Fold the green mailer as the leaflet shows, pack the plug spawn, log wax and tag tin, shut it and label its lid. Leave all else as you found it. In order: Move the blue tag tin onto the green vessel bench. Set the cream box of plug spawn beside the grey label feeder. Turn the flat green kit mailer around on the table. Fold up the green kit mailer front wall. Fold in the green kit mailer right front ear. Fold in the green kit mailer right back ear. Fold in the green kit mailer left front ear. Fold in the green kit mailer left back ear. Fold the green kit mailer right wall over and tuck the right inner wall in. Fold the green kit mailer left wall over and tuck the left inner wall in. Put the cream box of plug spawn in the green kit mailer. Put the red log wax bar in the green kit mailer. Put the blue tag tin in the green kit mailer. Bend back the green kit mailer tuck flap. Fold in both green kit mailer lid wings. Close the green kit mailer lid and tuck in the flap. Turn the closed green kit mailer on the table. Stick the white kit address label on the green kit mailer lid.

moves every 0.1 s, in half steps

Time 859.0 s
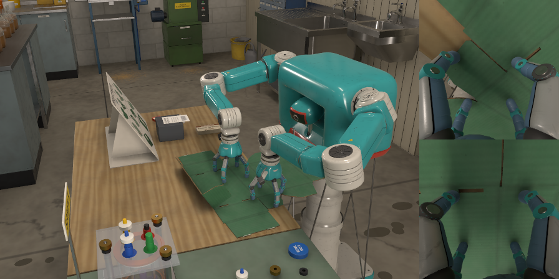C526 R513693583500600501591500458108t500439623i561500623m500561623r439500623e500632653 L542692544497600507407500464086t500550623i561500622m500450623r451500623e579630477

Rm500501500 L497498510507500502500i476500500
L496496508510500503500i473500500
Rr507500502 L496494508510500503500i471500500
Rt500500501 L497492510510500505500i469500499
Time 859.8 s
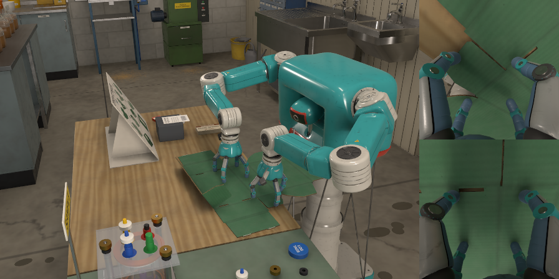C526 R513693583500600501591501458109t500439623i562500623m500561623r440500623e499632654 L543690543494599515407500463086t500550623i559500623m500450623r451500623e584630474

Rt500501500 L497482503515502506500i462500495
L497480503515500506500i462500494
Rm500499500 L498476505517500507500i462500494
Rr505500501 L498474505520502508500i463500494
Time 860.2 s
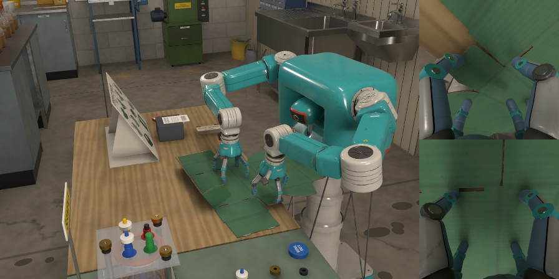C526 R513693583500600501591501458109t500439623i562500623m500561623r441500623e499632654 L543687542491597523407500462086t500550623i553500622m500450623r451500623e589628471

Ri486500502 L496472506520502508500i464500493
Rr503500501 L495472510518502509500
Ri485500502r502500501 L491472518518502509500i469500494
Rr501500501 L489474523515502507500i471500495
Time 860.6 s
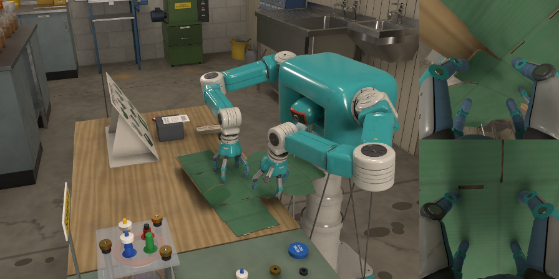C526 R513693583500600501590501457108t500440623i560500623m500561623r442500623e499632654 L543681542487594532407500463086t500550623i546500622m500450623r451500623e595626469

L488476525515502506500i472500496
Ri488500502r500500501 L486478528515502506500i473500496
Rr500500501 L488484527515502506500i475500497
Rr499500501 L491496522i482500499
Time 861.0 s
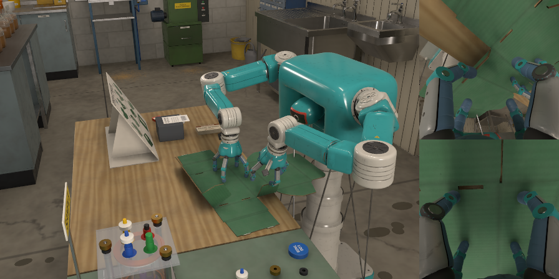C526 R513693583500600501590501457108t500440623i559500623m500561623r441500624e499632654 L542675546484591538407499463087t500550623i526500618m500450623r451500623e594625469

Ri489500503 Li498500503
Ri490500503r499500501 Li510500506
Rr498500500 L500500500504500501500i518500507
Li525500507
